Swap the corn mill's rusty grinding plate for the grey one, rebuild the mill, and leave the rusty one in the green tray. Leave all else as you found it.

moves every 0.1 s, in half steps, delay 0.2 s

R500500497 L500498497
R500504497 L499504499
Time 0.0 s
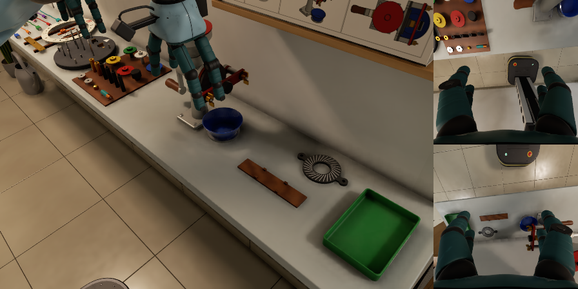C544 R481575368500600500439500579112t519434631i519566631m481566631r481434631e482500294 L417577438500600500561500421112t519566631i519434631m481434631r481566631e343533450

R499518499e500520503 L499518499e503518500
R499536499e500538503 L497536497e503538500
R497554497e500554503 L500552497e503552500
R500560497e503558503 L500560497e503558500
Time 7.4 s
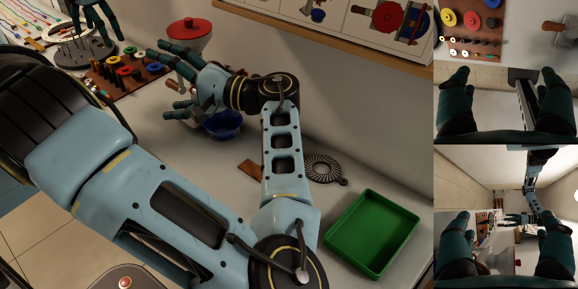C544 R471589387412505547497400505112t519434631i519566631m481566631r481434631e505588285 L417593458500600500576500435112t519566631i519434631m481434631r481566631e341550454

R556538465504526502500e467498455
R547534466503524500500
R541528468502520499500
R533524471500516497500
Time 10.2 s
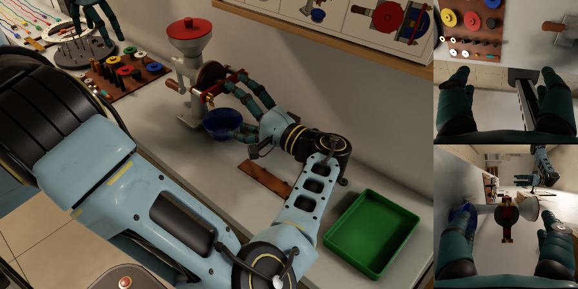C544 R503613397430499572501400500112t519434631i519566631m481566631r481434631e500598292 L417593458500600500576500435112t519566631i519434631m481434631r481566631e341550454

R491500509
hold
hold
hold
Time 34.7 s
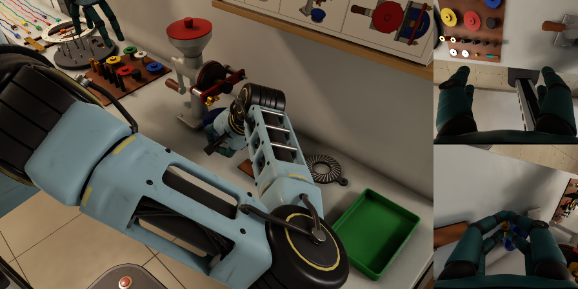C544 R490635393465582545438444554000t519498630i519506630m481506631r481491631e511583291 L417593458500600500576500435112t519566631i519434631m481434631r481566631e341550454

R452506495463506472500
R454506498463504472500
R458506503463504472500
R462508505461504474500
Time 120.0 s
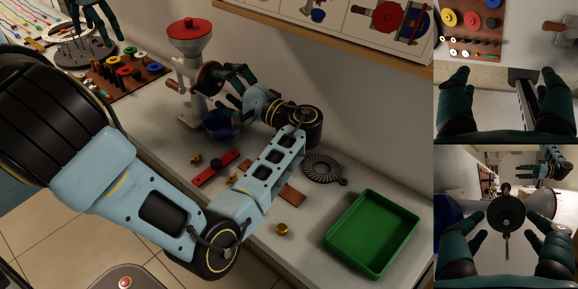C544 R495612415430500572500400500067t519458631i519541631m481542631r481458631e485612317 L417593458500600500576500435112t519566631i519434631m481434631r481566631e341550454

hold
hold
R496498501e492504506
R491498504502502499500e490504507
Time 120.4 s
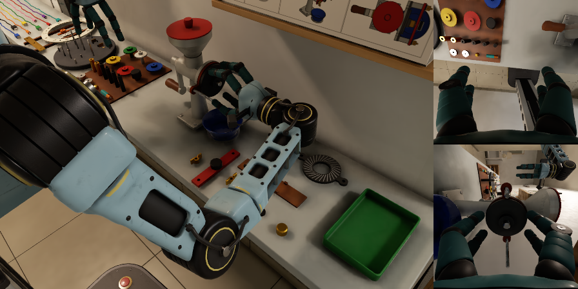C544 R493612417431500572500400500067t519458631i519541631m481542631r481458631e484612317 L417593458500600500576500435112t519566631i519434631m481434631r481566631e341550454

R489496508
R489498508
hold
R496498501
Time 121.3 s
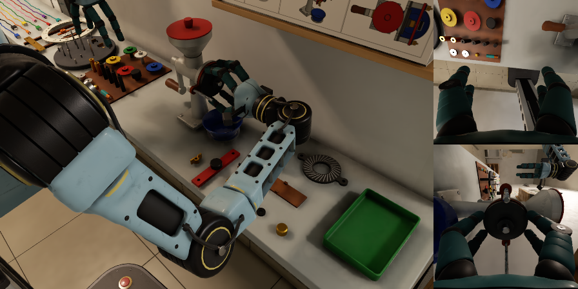C544 R491611419431500573500400500066t519459631i519541631m481541631r481459631e482613318 L417593458500600500576500435112t519566631i519434631m481434631r481566631e341550454

Ri500495500m500495500
Ri500495500m500495500
Ri500495500m500495500
Ri500495500m500495500
Ri500495500m500500501
Ri500495500m500501500
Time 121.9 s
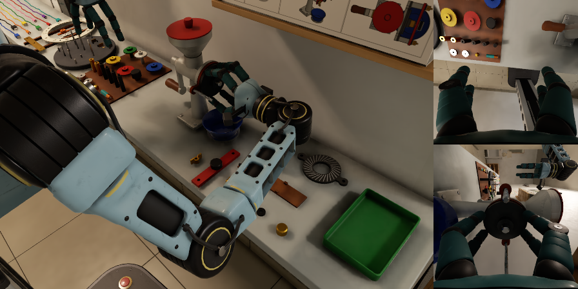C544 R491611419431500573500400500059t519460631i519535631m481534631r481459631e483613318 L417593458500600500576500435112t519566631i519434631m481434631r481566631e341550454

Rt500503500i500496499m500496499r500504500
Rt500509499i500485497m500486497r500514499
Rt500516498i500476494m500476494r500524496
Rt500516497i500473492m500473493r500525495
Rm500474493r500523495
hold
Rt500514498
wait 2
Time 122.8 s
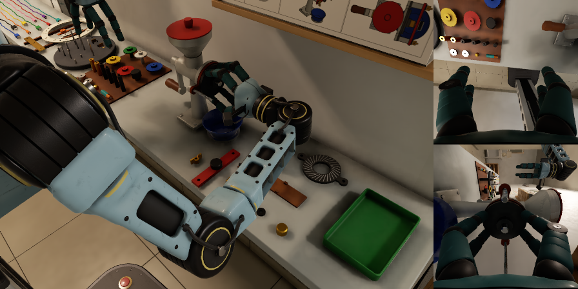C544 R491611419431500573500400499052t519464631i519532631m481533631r481464631e483613318 L417593458500600500576500435112t519566631i519434631m481434631r481566631e341550454

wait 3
R506502491
R514502482
R527502469
R538502458499500498500
R549500448494500495500
R557498442488500487500
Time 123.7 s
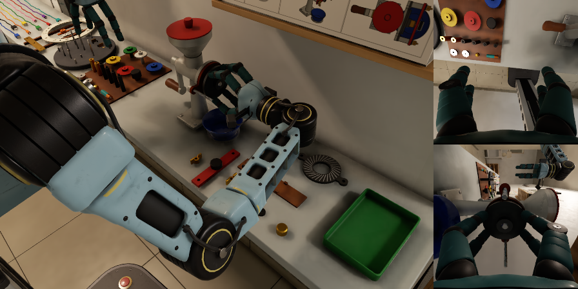C544 R493611417431500573500400500052t519464631i519532631m481533631r481464631e483613317 L416593458500600500576500435112t519566631i519434631m481434631r481566631e341550454

R558496444479502478500e540478466
R554496451473502473500
R546502464469502468500
R538508475468500466500
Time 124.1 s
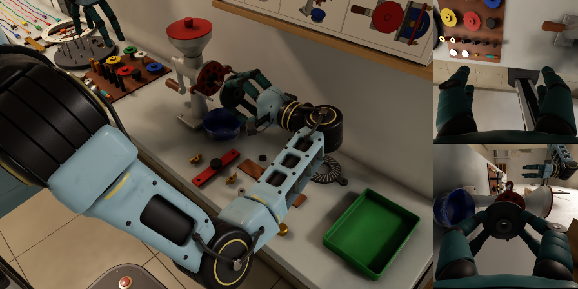C544 R504612407432512573491401509052t519463631i519531631m481532631r481463631e489610311 L417593458500600500576500435112t519566631i519434631m481434631r481566631e341550454

R531518485467500467500
R526524491467500467500
R522530496467502467500
R520534500467502467500
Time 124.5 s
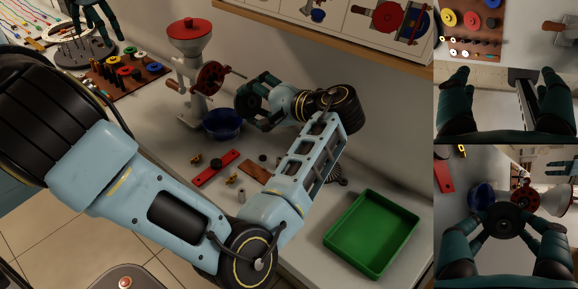C544 R510614403437536569474407525052t519463631i519531631m481531631r481463631e496605307 L417593458500600500576500435112t519566631i519434631m481434631r481566631e341550454

R517538503467502467500
R515542507465500469500
R513544508465500469500
R513544511465500469500e514486537
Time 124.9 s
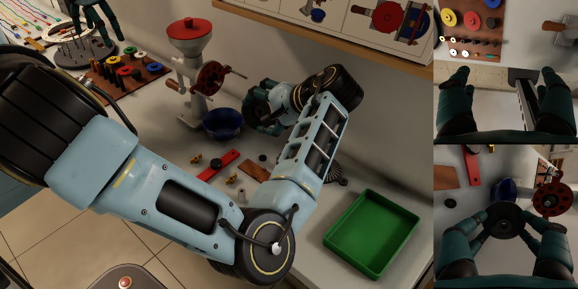C544 R515622403449564557455423546052t519463631i519531631m481531631r481463631e501600307 L417593458500600500576500435112t519566631i519434631m481434631r481566631e341550454

R513542511465502469500e511488539
R511540509465502469500e510488545
R511536509465500469500
R511532509465500469500
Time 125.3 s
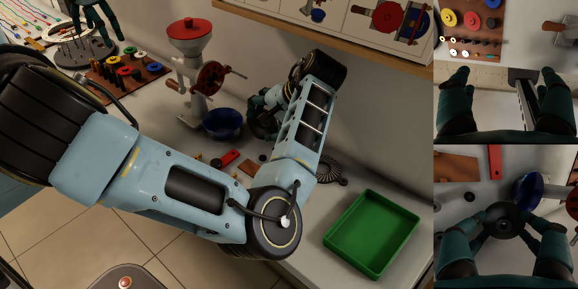C544 R518631405463583541443445560052t519463631i519531631m481531631r481463631e504597313 L417593458500600500576500435112t519566631i519434631m481434631r481566631e341550454

R513526511465500469500
R513522508465500469500
R512516506467500467500
R512510506468500469500
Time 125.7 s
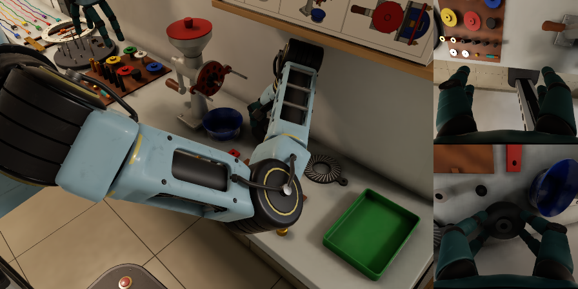C544 R521637406480596521434471569052t519463631i519531631m481531631r481463631e506595321 L417593458500600500576500435112t519566631i519434631m481434631r481566631e341550454

R510512503474500474500
R506514501482500481500
R502512499490500490500
hold
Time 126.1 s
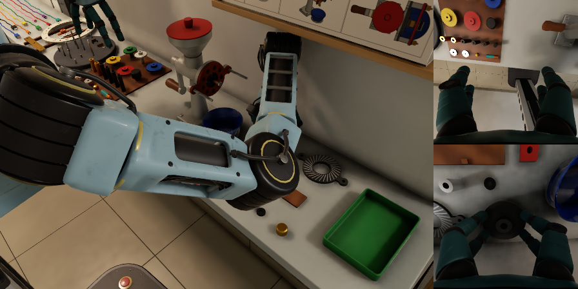C544 R523640407497600503431496573052t519463631i519531631m481531631r481463631e506592330 L417593458500600500576500435112t519566631i519434631m481434631r481566631e341550454

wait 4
R499496498
hold
hold
R497500500
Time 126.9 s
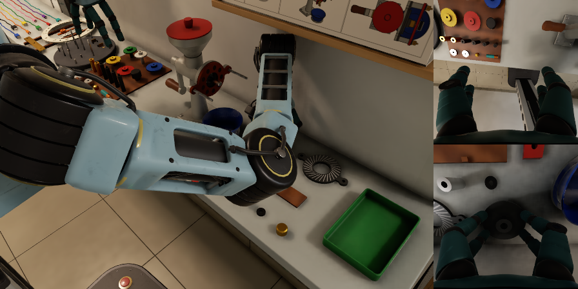C544 R524642407500600500431500573052t519463631i519531631m481531631r481463631e506591332 L417593458500600500576500435112t519566631i519434631m481434631r481566631e341550454

R497506500
R497510500
R499510498
Rt500510499i500483496m500483496r500517497
Rt500502500i500498500m500498500r500505500
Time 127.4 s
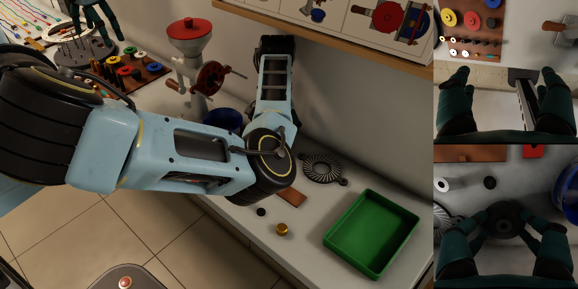C544 R523643407500600500431500573052t519463631i519531631m481531631r481463631e505592332 L417593458500600500576500435112t519566631i519434631m481434631r481566631e341550454

Rt500496500i500509500m500509500r500497500
Rt500495500i500511500m500511500r500495500
Rt499494500i500512500m500511500r500494500
Rt500497500i500506500m500506500r500496500
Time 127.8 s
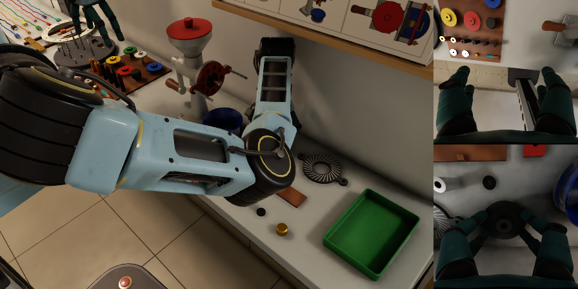C544 R523644407500600500431500573053t519463631i519532631m481532631r481463631e505592332 L417593458500600500576500435112t519566631i519434631m481434631r481566631e341550454

Rt500499500i500502500m500502500r500499500
hold
hold
R498484497
R498470497502500503500t500496500i500504500m500504500r500496500
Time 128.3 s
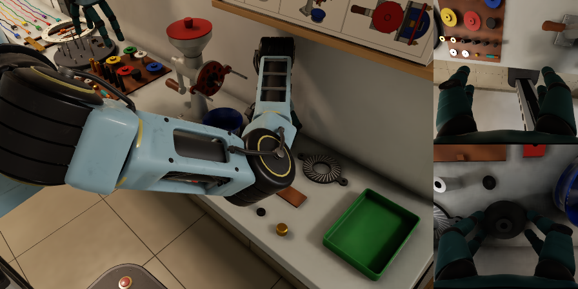C544 R523644407500600500431500573068t519458631i519542631m481542631r481458631e505592332 L417593458500600500576500435112t519566631i519434631m481434631r481566631e341550454

R494468495516500516500
R489472488534498530500
R484474484547498538500
R483470483552500541500
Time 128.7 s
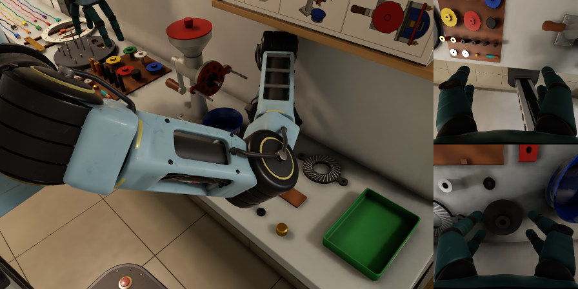C544 R523640407495600505431493572074t519455631i519545631m481545631r481455631e506591331 L417593458500600500576500435112t519566631i519434631m481434631r481566631e341550454

R479464485552500544500
R477456489551500547500e482526444
R474448494551498550500
R472442495551498550500
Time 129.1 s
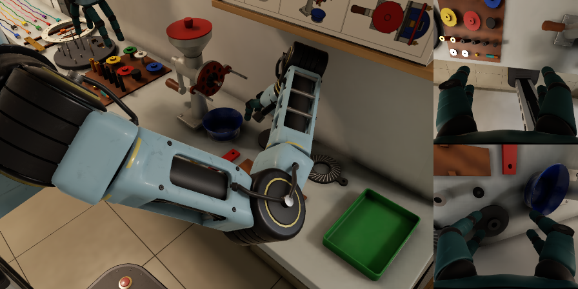C544 R519635405474592531436460566076t519454631i519546631m481546631r481454631e506595317 L417593458500600500576500435112t519566631i519434631m481434631r481566631e341550454

R469440495551498550500
R468440496549498548500
R466444497548498549500
R466448500549498551500
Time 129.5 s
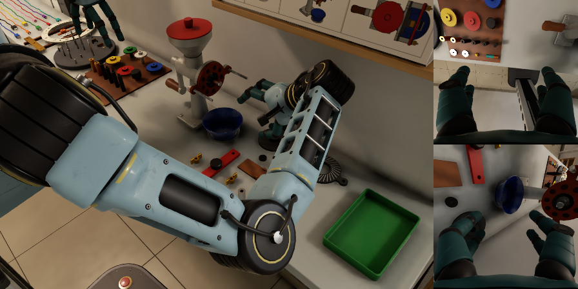C544 R513623405448563557455423545076t519454631i519546631m481546631r481454631e502599310 L417593458500600500576500435112t519566631i519434631m481434631r481566631e341550454

R465458503551500550500
R463466507549500548500e444542518
R457478516542500541500
R451486531535500534500
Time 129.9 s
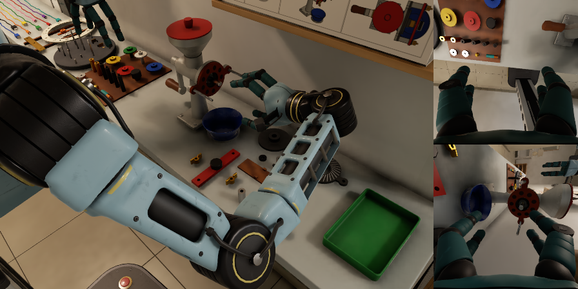C544 R508615406435532569478405523076t519454631i519546631m481546631r481454631e496605308 L417593458500600500576500435112t519566631i519434631m481434631r481566631e341550454

R446494544522500521500
R446496551
R452498547
R461498535
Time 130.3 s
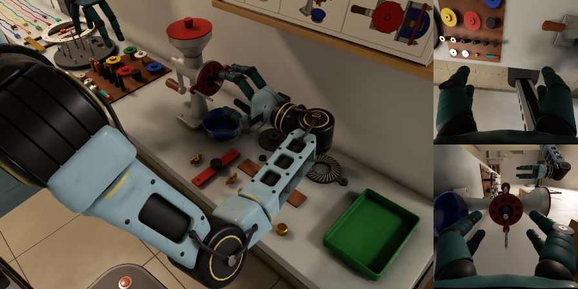C544 R498611412431500572500400501076t519454631i519546631m481546631r481454631e487611313 L417593458500600500576500435112t519566631i519434631m481434631r481566631e341550454

R475498520
hold
hold
R499500498
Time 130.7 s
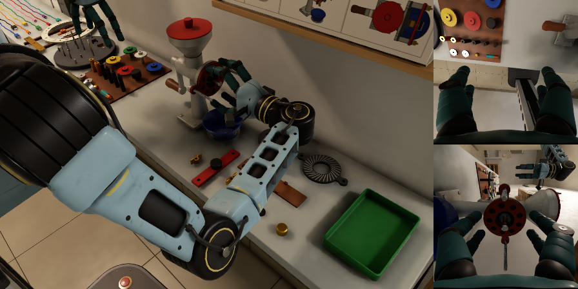C544 R492611418431500572500400500076t519454631i519546631m481546631r481454631e484612317 L417593458500600500576500435112t519566631i519434631m481434631r481566631e341550454

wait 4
R500500497
hold
hold
hold
R495500504
R490500507
R488500511
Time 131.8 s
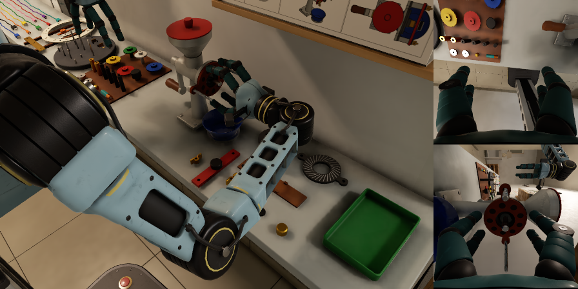C544 R492611418431500572500400500076t519454631i519546631m481546631r481454631e484612317 L417593458500600500576500435112t519566631i519434631m481434631r481566631e341550454

R490500510
R492500506
hold
R499498498
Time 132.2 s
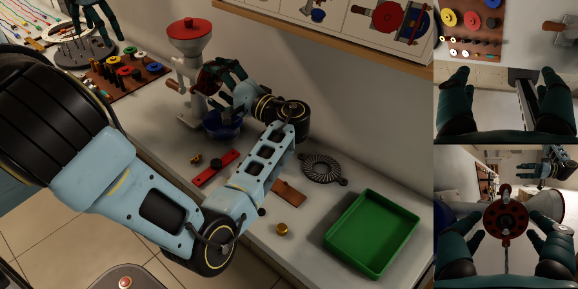C544 R491611420431500572500400500076t519454631i519546631m481546631r481454631e484612318 L417593458500600500576500435112t519566631i519434631m481434631r481566631e341550454

Rt500505500i500496500m500495500r500505500
hold
Rt500505500i500496500m500495500
Rt500501500i500496500m500499500r500499500
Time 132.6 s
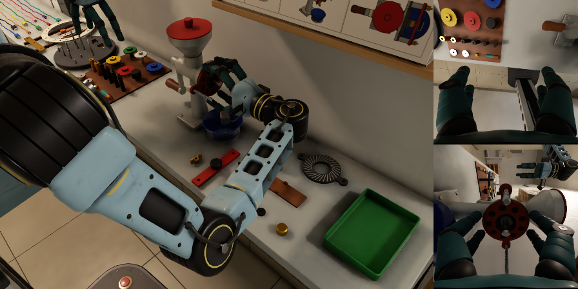C544 R490611420431500572500400500075t519455631i519546631m481545631r481455631e483613318 L417593458500600500576500435112t519566631i519434631m481434631r481566631e341550454

Ri500495500m500501500r500499500
Rt500501500i500499500m500499500r500501500
Rt500507500i500492500m500490500r500510500
hold
Rt500507500i500491500m500490500r500510500
Rt500508499i500489499m500489499r500511499
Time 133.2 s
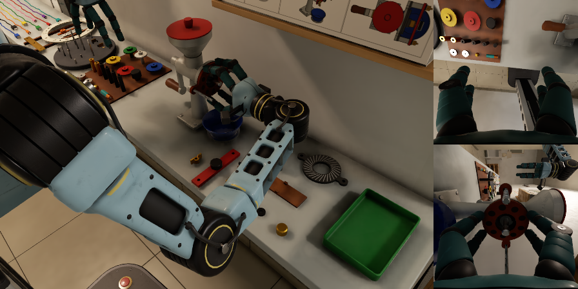C544 R490611420431500572500400500066t519459631i519541631m481541631r481458631e483612318 L417593458500600500576500435112t519566631i519434631m481434631r481566631e341550454

Rt500508499i500489498m500488498r500511498
Rt500509499i500488498m500487498r500513498
Rt500510499i500486498m500485498r500514498
Rt500511499i500485498m500484498r500516498
Rt500512498i500483497m500482497r500517497
Rt500513498i500482497m500481497r500518497
Rt500514498i500480496m500479496r500520496
Rt500515498i500479496m500478496r500521496
Rt500516497i500477495m500477495r500523495
Ri500476495m500475495r500524495
R497498500t500517497i500475494m500474494r500525494
R503498493
R513498483e500500497
R525498470
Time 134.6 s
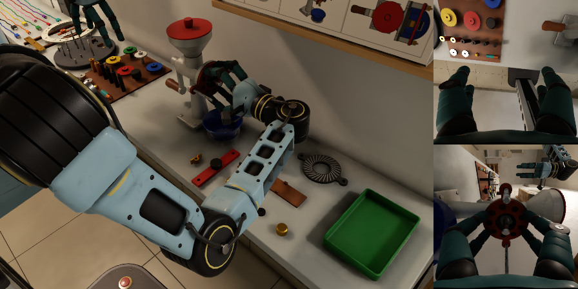C544 R491611420431500573500400500056t519464631i519536631m481536631r481464631e484612318 L417593458500600500576500435112t519566631i519434631m481434631r481566631e341550454

R535498460
R539498455
R541498454
R541498454499500498500
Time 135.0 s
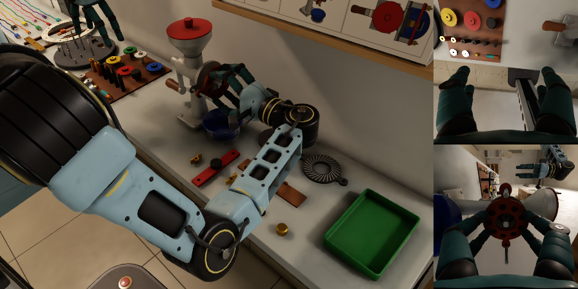C544 R495611415431500573500400500056t519464631i519536631m481536631r481464631e484612316 L417593458500600500576500435112t519566631i519434631m481434631r481566631e341550454

R542500452496500498500
R547500446493500493500
R553504437486498488500e531480471
R562506428478498479500e538474463
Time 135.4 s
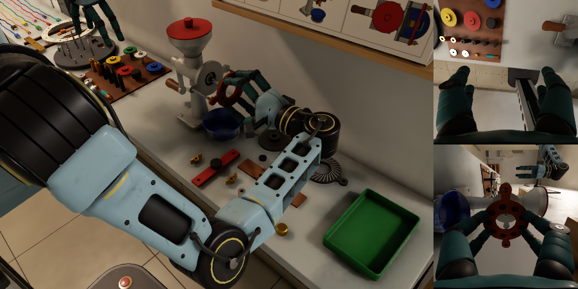C544 R502611408431501573499400501056t519464631i519536631m481536631r481464631e487611312 L417593458500600500576500435112t519566631i519434631m481434631r481566631e341550454

R564510422471500474500e541466458
R562514421468500469500e542462452
R557518422467500467500
R554520424467500467500
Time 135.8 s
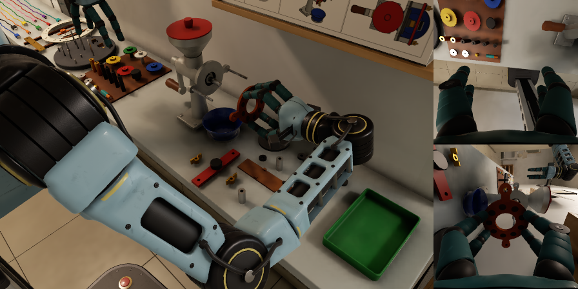C544 R514614395433520571486402515056t519464631i519536631m481536631r481464631e493607305 L417593458500600500576500435112t519566631i519434631m481434631r481566631e341550454

R551520427467500467500
R548520426467500467500
R545522426468500466500
R545522426468500466500
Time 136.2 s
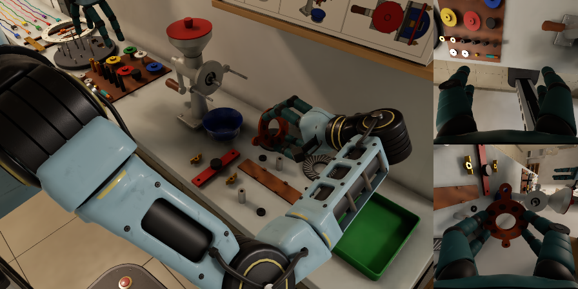C544 R524618381439547564468412534056t519464631i519536631m481536631r481464631e500599296 L417593458500600500576500435112t519566631i519434631m481434631r481566631e341550454

R546522427468500466500e513464463
R546522427467502467500e512466469
R547522429467502467500
R547520429465500469500
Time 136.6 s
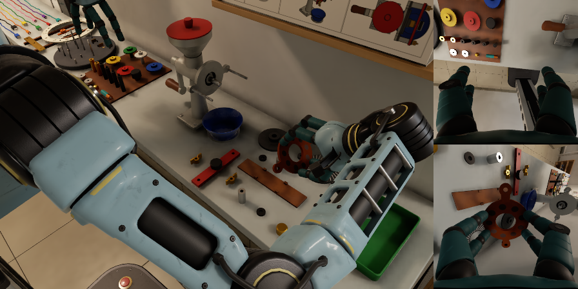C544 R533623368452570553451428550056t519464631i519536631m481536631r481464631e503592288 L417593458500600500576500435112t519566631i519434631m481434631r481566631e341550454

R550518432465500469500
R553518433465500469500
R554516434465500469500
R553514437464500467500
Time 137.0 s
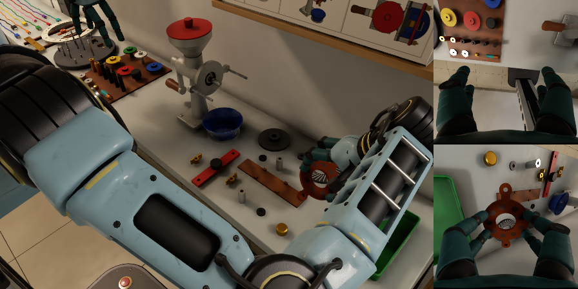C544 R542628356467587537440451563056t519464631i519536631m481536631r481464631e505586283 L417593458500600500576500435112t519566631i519434631m481434631r481566631e341550454

R554512441464500467500
R555512446465500469500
R552514453466500470500
R539518465472500475500
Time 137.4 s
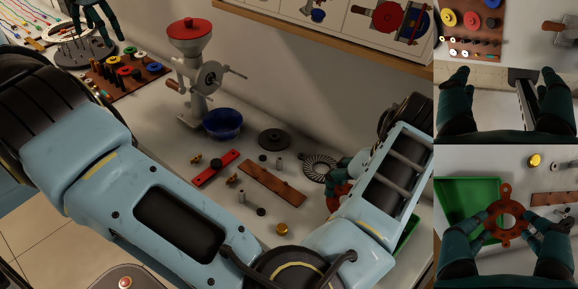C544 R553631344486598517433478571056t519464631i519536631m481536631r481464631e507579280 L417593458500600500576500435112t519566631i519434631m481434631r481566631e341550454

R522522479480500482500
R509516489
R502508496495500496500
hold
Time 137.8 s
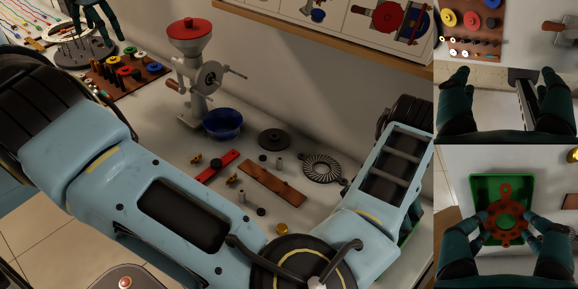C544 R560635338499600501431498572056t519464631i519536631m481536631r481464631e509577281 L417593458500600500576500435112t519566631i519434631m481434631r481566631e341550454

hold
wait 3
R496494501
hold
R496494501
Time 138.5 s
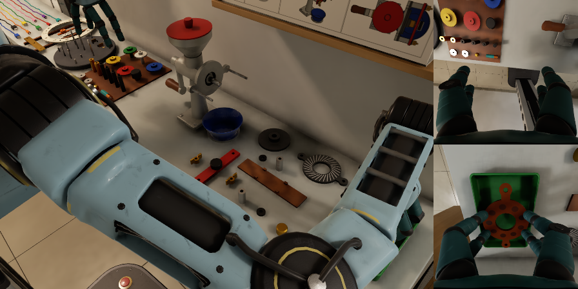C544 R560636338500600500431500572056t519464631i519536631m481536631r481464631e509577281 L417593458500600500576500435112t519566631i519434631m481434631r481566631e341550454

hold
hold
hold
R498508497
R498518497
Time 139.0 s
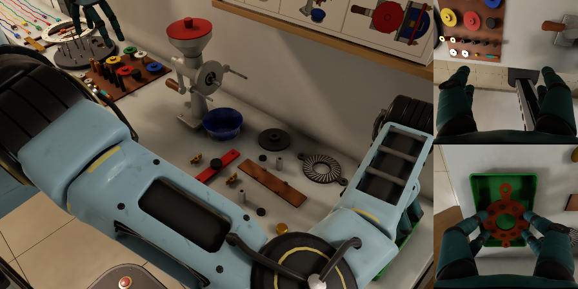C544 R560635338500600500431500572056t519464631i519536631m481536631r481464631e509577281 L417593458500600500576500435112t519566631i519434631m481434631r481566631e341550454

R498526497500502497500
R498528497
R498528497
R496524495500500500500
